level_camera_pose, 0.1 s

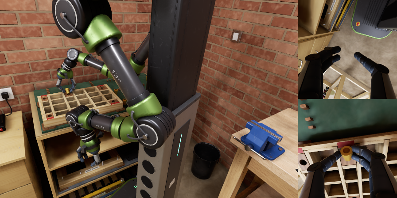R -474 577 1073, -4 100 7, 88 0 48, 23, tips 0 -22 146, 12 18 147, -12 17 147. L -224 679 604, -18 98 10, 85 21 -49, 32, tips 0 25 145, 12 -24 146, -12 -24 146. Base. Camera 1513, 3 49 87, 100 -7 0
R381644518496600507588500548023t500500500i500500500m500500500 L444670401482598510585521451032t500500500i500500500m500500500 B500500500

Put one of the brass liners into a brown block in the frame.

R381643518496600507588500548000t500526488i500482492m500480492
